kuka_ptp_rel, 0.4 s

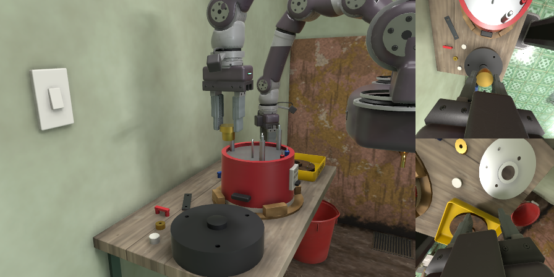R joints 11 45 31 84 0 21 -52, 452 -266 75, -1 0 -100, 65 -76 -1, 60. L joints 4 0 38 108 0 34 -93, 367 209 257, 0 0 -100, -100 -2 0, 36. Torso joints 819. Base. Camera 58 804 402, 50 -83 -25, -86 -51 -3

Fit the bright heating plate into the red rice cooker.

R: PTP_REL {A1 -1.69, A2 14.59, A3 -10.26, A4 -19.22, A5 -0.42, A6 14.99, A7 38.19}
L: PTP_REL {A1 0.00, A2 -0.09, A3 0.01, A4 0.09, A5 0.00, A6 -0.04, A7 0.00}
L: GRIP(0.0)
